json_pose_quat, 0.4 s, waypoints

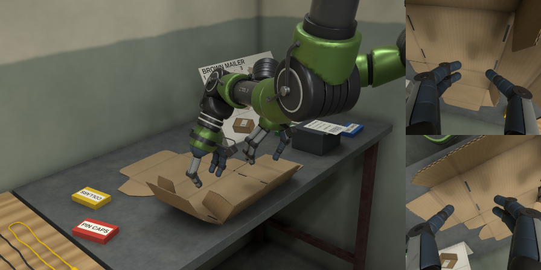R 418 -134 79, 24 12 -96, 38 90 21, 71, tips 0 -45 146, 12 45 147, -12 43 147. L 484 37 78, 17 -19 -97, 12 98 -17, 44, tips 0 31 145, 12 -30 147, -12 -30 147. Base. Camera -101 785 575, 57 -73 -38, -80 -60 -5
{"right": {"position": [0.418, -0.134, 0.079], "rotation": [0.106, 0.205, 0.969, 0.087], "gripper": 0.071, "thumb": [0.000, -0.045, 0.146], "index": [0.012, 0.045, 0.147], "middle": [-0.012, 0.043, 0.147]}, "left": {"position": [0.484, 0.037, 0.078], "rotation": [0.090, 0.052, 0.991, -0.089], "gripper": 0.044, "thumb": [0.000, 0.031, 0.145], "index": [0.012, -0.030, 0.147], "middle": [-0.012, -0.030, 0.147]}, "base": [0.000, 0.000, 0.000]}

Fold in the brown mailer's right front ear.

{"right": {"position": [0.348, -0.165, 0.106], "rotation": [0.191, 0.434, 0.858, 0.199], "gripper": 0.049, "thumb": [0.000, -0.029, 0.144], "index": [0.012, 0.031, 0.145], "middle": [-0.012, 0.029, 0.145]}, "left": {"position": [0.484, 0.020, 0.049], "rotation": [0.109, 0.052, 0.992, -0.040], "thumb": [0.000, 0.031, 0.146], "index": [0.012, -0.029, 0.147]}}
